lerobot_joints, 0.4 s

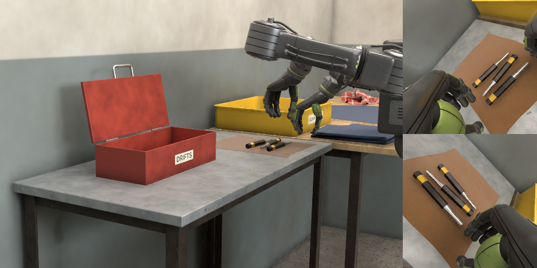R joints 58 61 -62 131 -130 76 -128, 423 -195 48, -1 1 -100, 97 25 -1, 32, tips 15 23 124, 21 70 126, 4 70 125, -12 71 122, -27 73 109. L joints 104 23 -97 119 65 -78 85, 426 -6 126, -1 1 -100, -97 26 1, 32, tips 15 -23 124, 21 -70 125, 4 -71 125, -12 -71 122, -27 -72 110. Torso joints 326. Base. Camera -321 1653 383, 52 -83 -18, -85 -53 1
{"right_j1.pos": 57.7, "right_j2.pos": 61.5, "right_j3.pos": -61.6, "right_j4.pos": 131.2, "right_j5.pos": -129.9, "right_j6.pos": 75.6, "right_j7.pos": -127.8, "right_grip.pos": 33, "right_thumb_x.pos": 15.1, "right_thumb_y.pos": 23.1, "right_thumb_z.pos": 124.2, "right_index_x.pos": 21.0, "right_index_y.pos": 70.3, "right_index_z.pos": 125.6, "right_middle_x.pos": 4.1, "right_middle_y.pos": 70.1, "right_middle_z.pos": 125.4, "right_ring_x.pos": -12.4, "right_ring_y.pos": 71.2, "right_ring_z.pos": 121.8, "right_little_x.pos": -27.3, "right_little_y.pos": 73.3, "right_little_z.pos": 109.4, "left_j1.pos": 104.3, "left_j2.pos": 23.3, "left_j3.pos": -96.5, "left_j4.pos": 118.8, "left_j5.pos": 64.6, "left_j6.pos": -78.2, "left_j7.pos": 85.3, "left_grip.pos": 34, "left_thumb_x.pos": 14.9, "left_thumb_y.pos": -23.0, "left_thumb_z.pos": 124.2, "left_index_x.pos": 21.1, "left_index_y.pos": -70.0, "left_index_z.pos": 124.9, "left_middle_x.pos": 4.0, "left_middle_y.pos": -70.5, "left_middle_z.pos": 125.2, "left_ring_x.pos": -12.4, "left_ring_y.pos": -70.8, "left_ring_z.pos": 121.8, "left_little_x.pos": -27.1, "left_little_y.pos": -72.5, "left_little_z.pos": 109.6, "t1.pos": 325.8, "forward.pos": 0.0, "left.pos": 0.0, "turn_left.pos": 0.0}

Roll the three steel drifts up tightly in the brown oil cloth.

{"right_j1.pos": 55.6, "right_j2.pos": 59.0, "right_j3.pos": -63.6, "right_j4.pos": 130.2, "right_j5.pos": -134.4, "right_j6.pos": 74.6, "right_j7.pos": -126.9, "right_grip.pos": 33, "right_thumb_x.pos": 15.1, "right_thumb_y.pos": 22.5, "right_thumb_z.pos": 124.5, "right_index_x.pos": 21.0, "right_index_y.pos": 69.8, "right_index_z.pos": 125.7, "right_middle_x.pos": 4.1, "right_middle_y.pos": 70.0, "right_middle_z.pos": 125.5, "right_ring_x.pos": -12.5, "right_ring_y.pos": 71.4, "right_ring_z.pos": 121.8, "right_little_x.pos": -27.2, "right_little_y.pos": 73.2, "right_little_z.pos": 109.4, "left_j1.pos": 94.4, "left_j2.pos": 22.1, "left_j3.pos": -104.8, "left_j4.pos": 118.6, "left_j5.pos": 50.0, "left_j6.pos": -74.2, "left_j7.pos": 91.2, "left_grip.pos": 34, "left_thumb_x.pos": 15.1, "left_thumb_y.pos": -23.0, "left_thumb_z.pos": 124.2, "left_index_x.pos": 21.1, "left_index_y.pos": -70.0, "left_index_z.pos": 124.9, "left_middle_x.pos": 4.1, "left_middle_y.pos": -70.6, "left_middle_z.pos": 125.1, "left_ring_x.pos": -12.3, "left_ring_y.pos": -69.9, "left_ring_z.pos": 121.8, "left_little_x.pos": -27.0, "left_little_y.pos": -72.6, "left_little_z.pos": 109.6, "t1.pos": 326.2, "forward.pos": 0.0, "left.pos": 0.0, "turn_left.pos": 0.0}
